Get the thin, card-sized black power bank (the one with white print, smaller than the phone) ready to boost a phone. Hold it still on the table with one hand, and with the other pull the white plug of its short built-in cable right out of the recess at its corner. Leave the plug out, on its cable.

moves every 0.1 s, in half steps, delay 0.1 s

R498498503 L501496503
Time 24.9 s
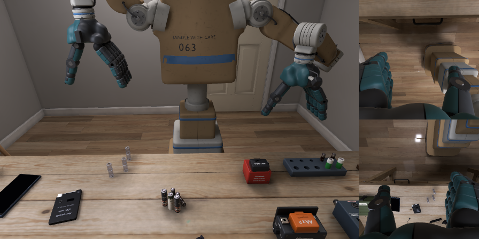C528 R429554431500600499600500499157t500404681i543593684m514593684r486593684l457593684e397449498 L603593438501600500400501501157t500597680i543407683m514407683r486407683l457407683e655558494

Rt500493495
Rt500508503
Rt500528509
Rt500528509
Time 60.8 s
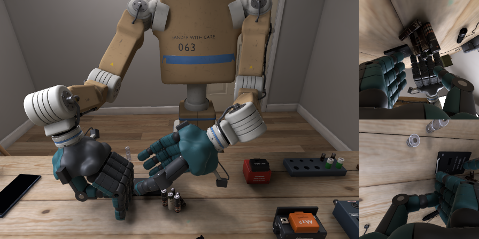C528 R449609348526596489597474500000t500530644i543554683m514554683r486554683l457554683e432563436 L478596356415552493490471405079t500554680i543449684m514449684r486449684l457449684e559572440

R511518505i500503501m500503501r500503501l500503501
R508518506i500499502m500499502r500499502l500499502
R505520506i500494503m500494503r500494503l500494503
R502522504i500494503m500494503r500494503l500494503
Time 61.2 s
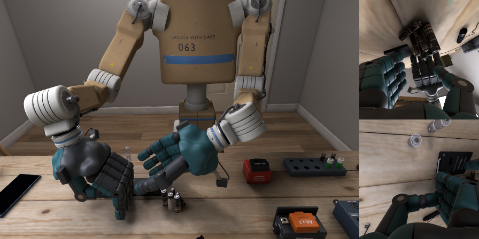C528 R448609348526596489597474500000t500530644i543555682m514555682r486555682l457555682e431563437 L478596356415552493490471405079t500554680i543449684m514449684r486449684l457449684e559572440

R499524504i500494503m500494503r500494503l500494503
R495524504i500494502m500494502r500494502l500494502
R492524504i500495500m500495500r500495500l500495500
Ri500496498m500496498r500496498l500496498 L501522503
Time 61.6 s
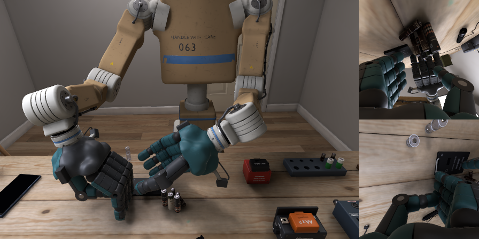C528 R449609348527596490596473499000t500530644i543552685m514552685r486552685l457552685e431563436 L478596356414551492491470405079t500554680i543449684m514449684r486449684l457449684e559572440

Ri500500498m500500498r500500498l500500498
Ri500503497m500503497r500503497l500503497
Ri500502497m500502497r500502497l500502497
Ri500500498m500500498r500500498l500500498
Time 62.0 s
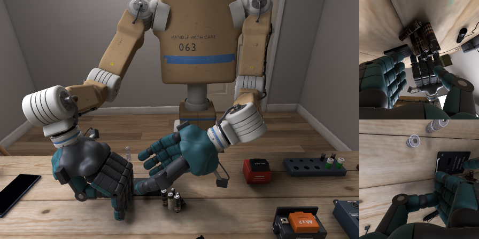C528 R448609349527596489596473498000t500530644i543554683m514554683r486554683l457554683e431563437 L478596356414551493491471405079t500554680i543449684m514449684r486449684l457449684e559572440

R498518503i500496500m500496500r500496500l500496500
R495518504i500492502m500492502r500492502l500492502 L499522504
R492520504i500494503m500494503r500494503l500494503
R491522503i500494503m500494503r500494503l500494503
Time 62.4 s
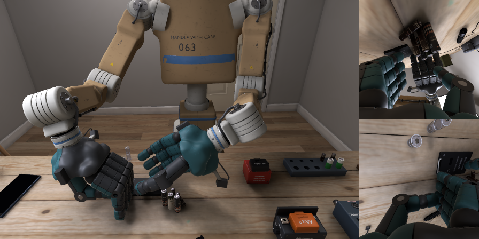C528 R448609349527596489596473499000t500530644i543555682m514555682r486555682l457555682e430563437 L478596356414551493491471405079t500554680i543450684m514450684r486450684l457450684e559572440

Ri500494503m500494503r500494503l500494503 Li500489501
Ri500492502m500492502r500492502l500492502
Ri500490501m500490501r500490501l500490501
Ri500488499m500488499r500488499l500488499
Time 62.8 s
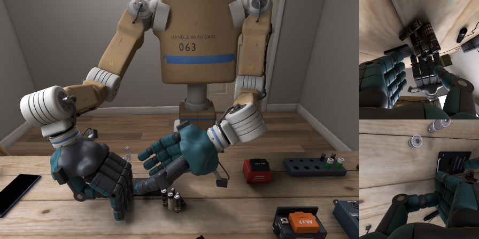C528 R448609349528596489596472499000t500530644i543555685m514555685r486555685l457555685e430562437 L478596357414551492491470405078t500554680i543450684m514450684r486450684l457450684e559572440

Ri500490499m500490499r500490499l500490499
R488524504i500493498m500493498r500493498l500493498
R483524503i500496498m500496498r500496498l500496498 Li500488501
R482522505i500498498m500498498r500498498l500498498
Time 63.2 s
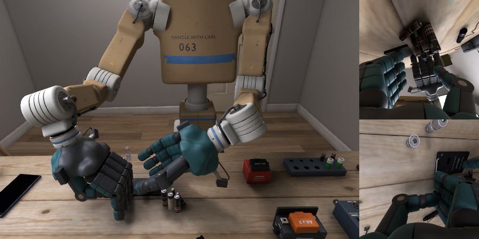C528 R448609349528595490596472498000t500530644i543552684m514552684r486552684l457552684e430562437 L478596357414551492491470405078t500554680i543450684m514450684r486450684l457450684e559572440

R483522503i500496498m500497498r500497498l500497498
Ri500494499m500494499r500494499l500494499
Ri500492500m500492500r500492500l500492500
Ri500490501m500490501r500490501l500490501
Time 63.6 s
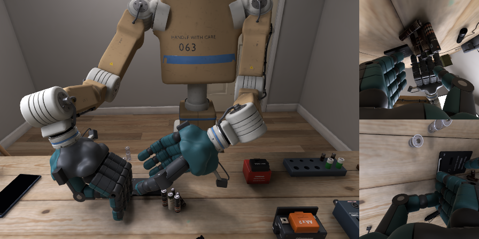C528 R447610348527596489596473498000t500530644i543555682m514555682r486555682l457555682e430563437 L478596356414551493491471405078t500554680i543450684m514450684r486450684l457450684e559572440

Ri500492502m500492502r500492502l500492502
R489520505i500494503m500494503r500494503l500494503
Ri500494503
Ri500495502m500495502r500495502l500495502
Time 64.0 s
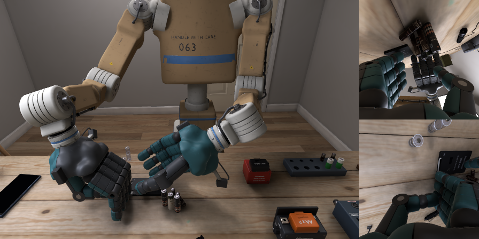C528 R447609348527596489596473498000t500530644i543552684m514552684r486552684l457552684e430562437 L478596356414551493491470405078t500554680i543450684m514450684r486450684l457450684e559572440

Ri500495500m500495500r500495500l500495500
Ri500494499m500494499r500494499l500494499
Ri500498498m500498498r500498498l500498498
R494518505i500500498m500500498r500500498l500500498 Li500487501
R497500505i500501497m500501497r500501497l500501497
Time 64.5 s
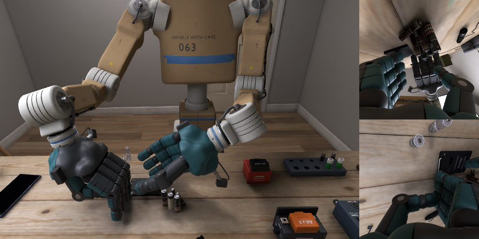C528 R447609348527596489596473498000t500530644i543553684m514553684r486553684l457553684e430563437 L478596356414551492491470405078t500554680i543450684m514450684r486450684l457450684e559572440

R498480506495500511500i500499498m500499498r500499498l500499498
R488470506494500515500i500497499m500497499r500497499l500497499
R474468506494500515500i500499501m500499501r500499501l500499501 L499520504
R465484508
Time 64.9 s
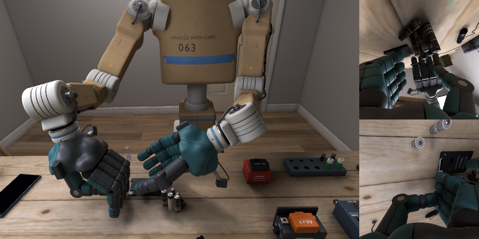C528 R445606349521597487598478498000t500530644i543553682m514553682r486553682l457553682e429564438 L477596356415552493490471405079t500554680i543449683m514449683r486449683l457449683e559572440

R465498508
R479502505499500502500i500500501m500500501r500500501l500500501
hold
L502520504
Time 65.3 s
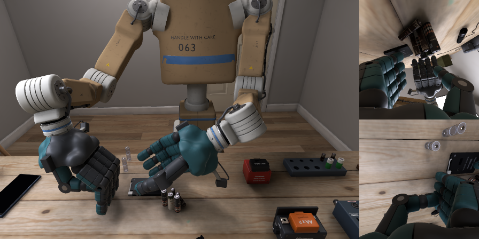C528 R438605350517597485598482498000t500530644i543552683m514552683r486552683l457552683e426564440 L477596356415552493490471405079t500554680i543449683m514449683r486449683l457449683e559572440

hold
R502498501i500514500m500514500r500514500l500514500
Ri500508501m500508501r500508501l500508501
Ri500507501m500507501r500507501l500507501
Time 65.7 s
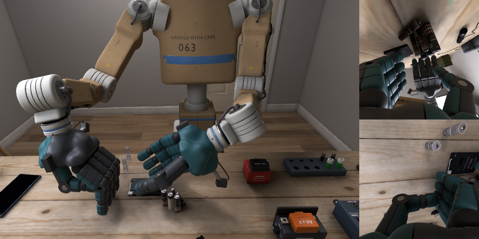C528 R438605350517597485598482498002t500530644i543558684m514558684r486558684l457558684e426564440 L478596356415551493491471405079t500554680i543449683m514449683r486449683l457449683e559572440

Ri500504501m500504501r500504501l500504501
Ri500504501m500504501r500504501l500504501
Ri500504501m500504501r500504501l500504501
Ri500504501m500504501r500504501l500504501
Ri500505501m500505501r500505501l500505501
